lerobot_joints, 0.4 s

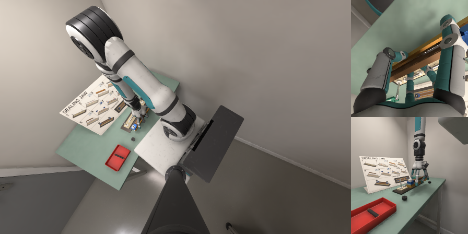R joints -3 41 135 -1 4 -8, 388 15 64, 0 0 -100, 98 19 0, 38, tips 0 -19 146, 93 -30 144, 16 27 146, -17 27 146, -93 -31 143. Torso joints 857. Base. Camera -24 142 927, 21 -29 -93, -81 -59 0
{"j1.pos": -2.5, "j2.pos": 40.6, "j3.pos": 135.3, "j4.pos": -0.7, "j5.pos": 4.1, "j6.pos": -7.8, "grip.pos": 24, "thumb_x.pos": 0.0, "thumb_y.pos": -18.6, "thumb_z.pos": 145.6, "index_x.pos": 92.5, "index_y.pos": -30.4, "index_z.pos": 143.5, "middle_x.pos": 15.9, "middle_y.pos": 26.7, "middle_z.pos": 146.0, "ring_x.pos": -16.5, "ring_y.pos": 26.7, "ring_z.pos": 145.6, "little_x.pos": -93.1, "little_y.pos": -30.6, "little_z.pos": 143.4, "t1.pos": 857.2, "forward.pos": 0.0, "left.pos": 0.0, "turn_left.pos": 0.0}

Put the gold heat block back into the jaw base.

{"j1.pos": -3.4, "j2.pos": 34.5, "j3.pos": 130.8, "j4.pos": -0.4, "j5.pos": 14.7, "j6.pos": -7.3, "grip.pos": 15, "thumb_x.pos": 0.0, "thumb_y.pos": 11.4, "thumb_z.pos": 123.8, "index_x.pos": 89.3, "index_y.pos": -28.9, "index_z.pos": 144.5, "middle_x.pos": 4.5, "middle_y.pos": -1.4, "middle_z.pos": 130.6, "ring_x.pos": -5.4, "ring_y.pos": 0.9, "ring_z.pos": 131.6, "little_x.pos": -91.0, "little_y.pos": -29.8, "little_z.pos": 145.0, "t1.pos": 857.4, "forward.pos": -0.1, "left.pos": 0.1, "turn_left.pos": 0.0}
